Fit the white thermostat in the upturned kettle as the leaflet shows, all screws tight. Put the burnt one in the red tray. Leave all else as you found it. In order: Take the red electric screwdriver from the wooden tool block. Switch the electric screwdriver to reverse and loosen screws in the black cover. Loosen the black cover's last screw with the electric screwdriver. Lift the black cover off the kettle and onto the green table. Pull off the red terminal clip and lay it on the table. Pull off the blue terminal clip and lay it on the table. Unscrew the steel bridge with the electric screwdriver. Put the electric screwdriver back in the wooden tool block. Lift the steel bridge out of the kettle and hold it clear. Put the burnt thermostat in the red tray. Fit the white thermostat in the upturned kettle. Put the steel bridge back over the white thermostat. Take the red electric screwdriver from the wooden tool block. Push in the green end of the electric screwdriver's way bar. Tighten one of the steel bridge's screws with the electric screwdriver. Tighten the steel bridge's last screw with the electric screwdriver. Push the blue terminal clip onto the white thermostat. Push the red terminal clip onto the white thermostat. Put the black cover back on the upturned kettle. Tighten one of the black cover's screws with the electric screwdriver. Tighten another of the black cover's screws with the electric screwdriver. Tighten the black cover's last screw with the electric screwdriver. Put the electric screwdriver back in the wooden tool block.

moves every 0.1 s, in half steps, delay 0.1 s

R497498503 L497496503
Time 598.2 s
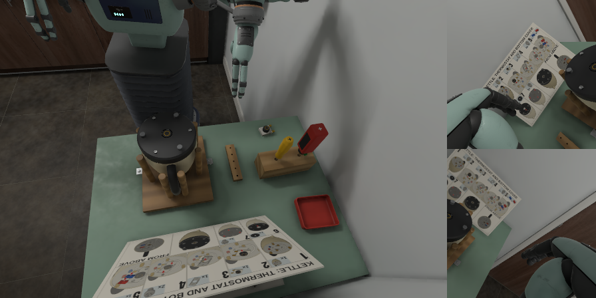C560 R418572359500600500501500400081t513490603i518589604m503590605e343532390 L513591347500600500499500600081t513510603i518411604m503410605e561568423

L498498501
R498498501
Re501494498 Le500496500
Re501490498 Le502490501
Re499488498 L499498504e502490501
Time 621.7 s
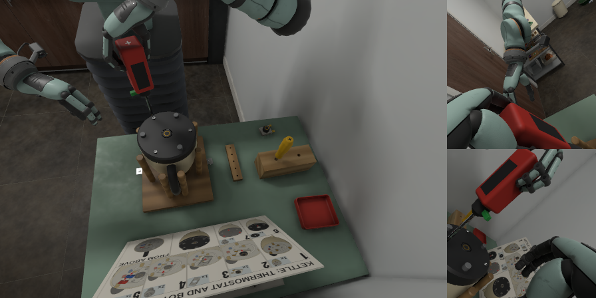C560 R433598318539591483583457464040t512513604i518566606m504566605e327545343 L459575337500600501585499552036t513486604i517437605m504437605e540563372

hold
hold
L501496504
hold
hold
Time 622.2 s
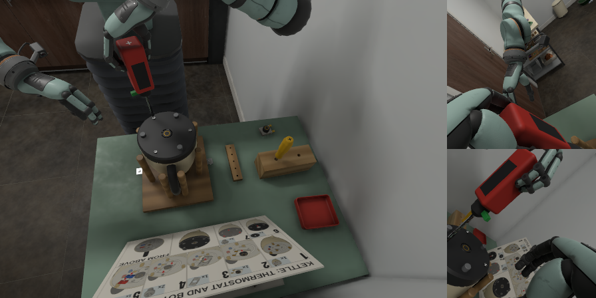C560 R433598318539591483583457464040t512513604i518566606m504566605e327545342 L459575337500600501585499552036t513486604i517437605m504437605e540563372

L501496502
R499498502 L502498501
L501502502
L499504502
L499500502
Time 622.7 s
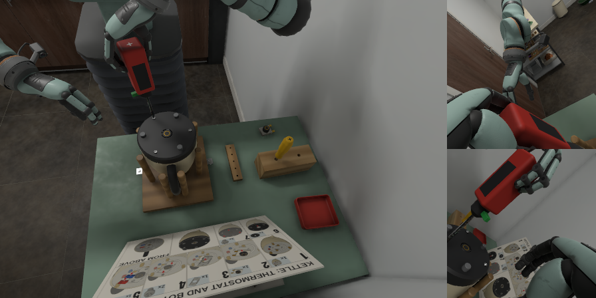C560 R433598318539591483583457464040t512513604i518566606m504566605e327545342 L460576337500600501585499552036t513486604i517437605m504437605e541564373

hold
hold
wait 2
L501506502
L501514504
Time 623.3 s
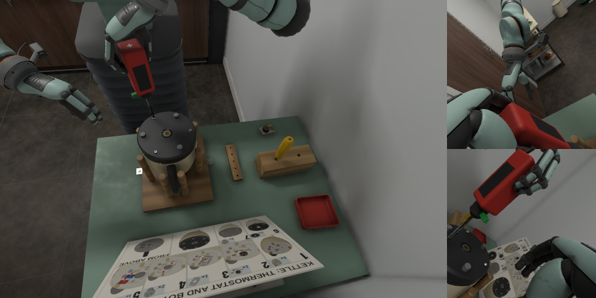C560 R433598318539591483583457464040t512513604i518566606m504566605e327545342 L459576337500600500585499552036t513486604i517437605m504437605e541564373

L501514504
hold
hold
hold
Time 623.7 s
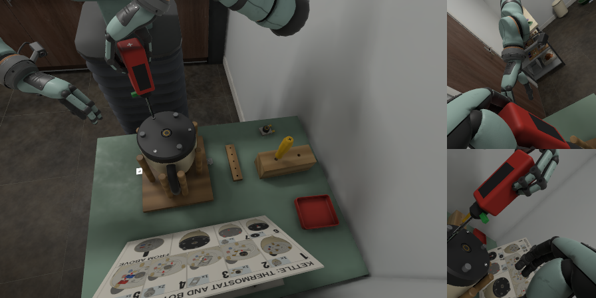C560 R433598319539590483583457464040t512513604i518566606m504566605e327546342 L459577338500600500585500552036t513486604i517438605m504437605e541565373

hold
hold
L501512502
hold
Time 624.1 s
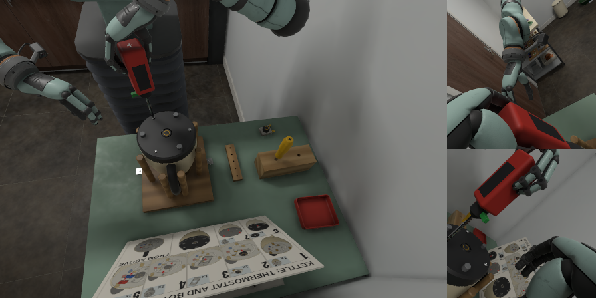C560 R433598318539590483583457464040t512513604i518566606m504566605e327546342 L459577337500600500585500552036t512486604i517438605m504437605e541565373

hold
hold
hold
hold
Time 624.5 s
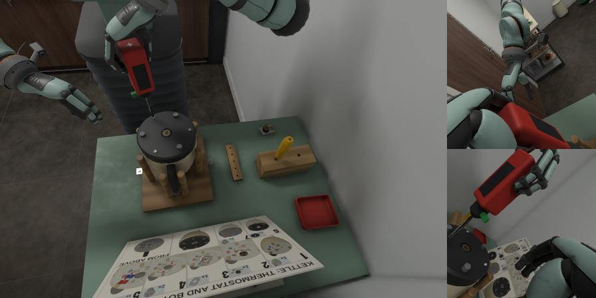C560 R433598318539590483583457464040t512513604i518566606m504566605e327546342 L459577338500600500585500552036t512486604i517438605m504437605e541565373

hold
hold
L502514501
hold
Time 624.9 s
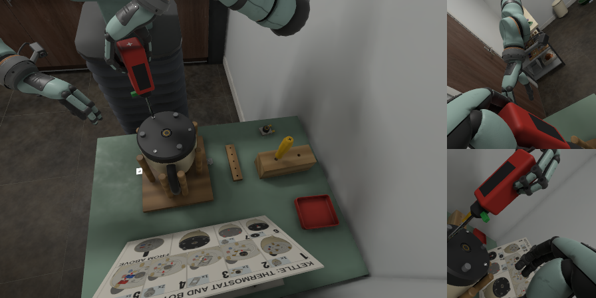C560 R433598318539590483583457464040t512513604i518566606m504566605e327546342 L459576337500600500585500552036t512486604i517438605m504437605e541565373

L501514502
L501514502
hold
hold
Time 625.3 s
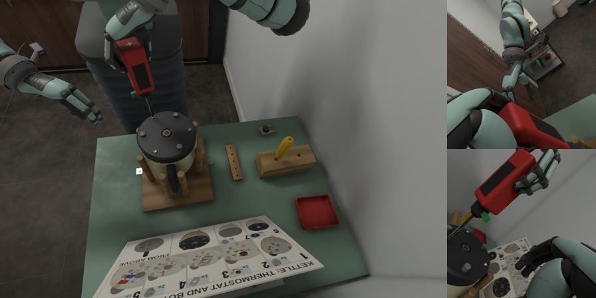C560 R433598318539590483583457464040t512513604i518566606m504566605e327546342 L459576337500600500585500552036t512486604i517438605m504437605e541564373

hold
hold
L502514501
hold
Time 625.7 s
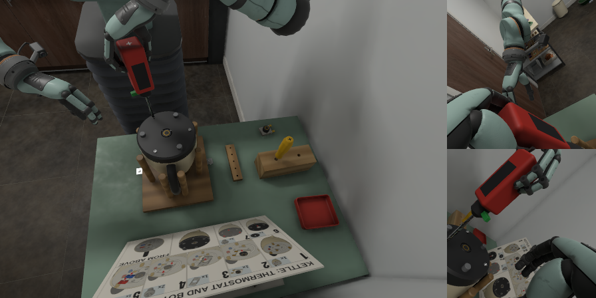C560 R433598318539590483583457464040t512513604i518566606m504566605e327546342 L459576337500600500585500552036t512486604i517438605m504437605e541564373

hold
hold
hold
hold
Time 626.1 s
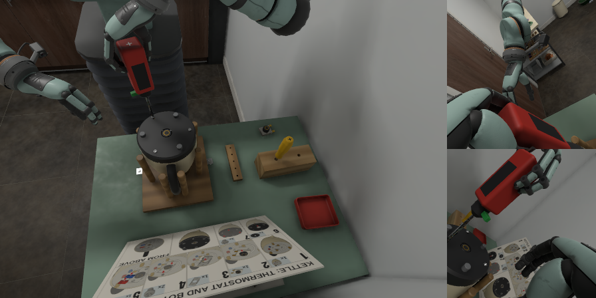C560 R433598318539590483583457464040t512513604i518566606m504566605e327546342 L459576337500600500585500552036t512486604i517438605m504437605e540564373

L501514502
L501512502
L501504502
L503498503
